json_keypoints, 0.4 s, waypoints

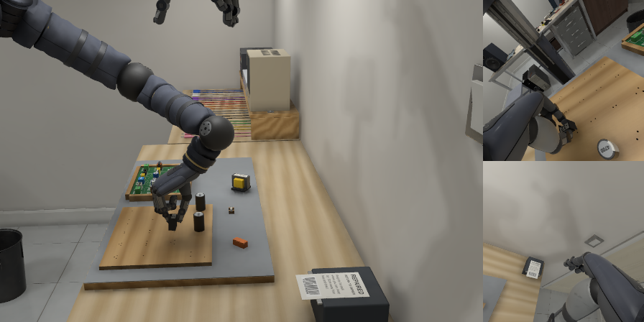R 592 12 528, 0 0 -100, 100 0 0, 96, tips 15 -12 123, 21 106 124, 4 106 125, -13 107 122, -28 104 102. L 446 205 84, 1 0 -100, 95 31 1, 0, tips 15 -35 124, 16 -56 125, 6 -44 71, -10 -40 63, -21 -39 57. Camera 878 -752 585, -26 91 -34, 96 27 -2
{"right": {"points": [591.9, 11.6, 647.8, 533.8, 11.6, 527.9, 649.8, 11.6, 527.8], "thumb": [15.0, -12.0, 123.1], "index": [21.1, 105.6, 124.2], "middle": [4.0, 106.3, 125.3], "ring": [-12.5, 106.7, 121.6], "little": [-28.1, 104.4, 102.2]}, "left": {"points": [445.2, 204.3, 203.7, 455.5, 207.8, 83.8, 436.4, 201.4, 83.6], "thumb": [15.2, -34.6, 123.9], "index": [16.4, -55.9, 125.1], "middle": [6.4, -43.6, 70.7], "ring": [-9.7, -40.2, 62.8], "little": [-20.7, -39.1, 56.6]}}

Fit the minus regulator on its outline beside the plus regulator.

{"right": {"points": [591.3, 12.3, 648.1, 533.2, 12.2, 528.1, 649.2, 12.2, 528.0]}, "left": {"points": [410.8, 288.0, 213.5, 420.4, 291.0, 93.4, 400.9, 284.5, 93.5], "thumb": [16.1, -40.1, 122.4], "index": [17.2, -51.1, 123.2], "middle": [6.5, -43.7, 66.7], "ring": [-9.7, -41.1, 58.9], "little": [-20.8, -40.2, 54.3]}}
